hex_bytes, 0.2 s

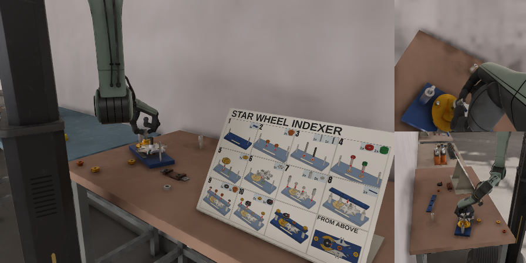R -214 360 1240, 0 100 0, 91 0 41, 7, tips 22 37 129, 24 71 131, 8 54 75, -14 51 67. Base. Camera 442, 0 27 96, 100 1 0

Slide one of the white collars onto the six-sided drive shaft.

7F780388E800800800FFF800800800800800800800800800800800800800800800
